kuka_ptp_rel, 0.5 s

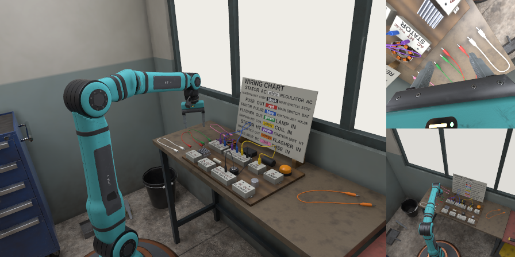R joints 13 -1 104 -2 79 -37, 618 -133 131, -4 -2 -100, -42 91 0, 80. Base. Camera -547 -692 658, 83 40 -39, 40 -91 -10

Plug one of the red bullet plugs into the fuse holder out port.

PTP_REL {A1 -8.78, A2 3.52, A3 -3.09, A4 -9.96, A5 7.26, A6 -7.11}
